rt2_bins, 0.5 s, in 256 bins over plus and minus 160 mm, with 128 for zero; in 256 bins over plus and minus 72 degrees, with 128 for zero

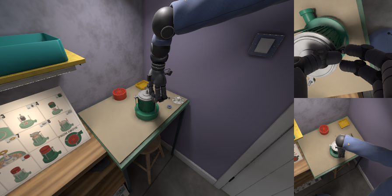R 628 -131 161, 5 4 -100, -95 -30 -6, 0, tips 0 -13 159, 15 12 160, -15 4 157. Base. Head -8 36. Camera 142 -18 534, 80 -12 -59, -15 -99 0

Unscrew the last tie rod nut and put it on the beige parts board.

0 125 125 128 122 128 220 254 128 128 128 128 128 128 128 128 128 128 128 128 128 128
